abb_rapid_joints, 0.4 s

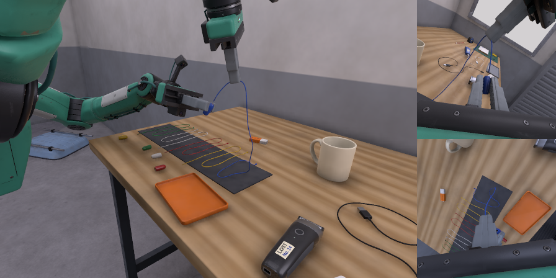R joints -21 134 34 125 112 -63 120, 492 -271 261, 30 -2 -95, -86 -44 -26, 0. L joints 55 15 -66 107 -88 27 -11, 471 -215 192, -5 -100 -5, -95 4 32, 13. Torso joints 543. Camera 57 -583 338, 70 61 -38, 66 -75 0
T_ROB_R: MoveAbsJ [-20.7,133.7,34.3,125.1,111.6,-62.8,120.2], vmax, fine, tool0;
T_ROB_R: g_MoveTo 0.0;
T_ROB_L: MoveAbsJ [54.7,14.6,-65.7,106.7,-88.3,27.2,-11.3], vmax, fine, tool0;
T_ROB_L: g_MoveTo 12.8;
Set_torso [543.4];

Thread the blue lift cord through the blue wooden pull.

T_ROB_R: MoveAbsJ [-21.2,133.8,34.5,125.2,111.2,-62.6,120.7], vmax, fine, tool0;
T_ROB_L: MoveAbsJ [54.3,14.5,-65.5,106.7,-88.0,27.0,-11.6], vmax, fine, tool0;
T_ROB_L: g_MoveTo 0.0;
Set_torso [544.4];
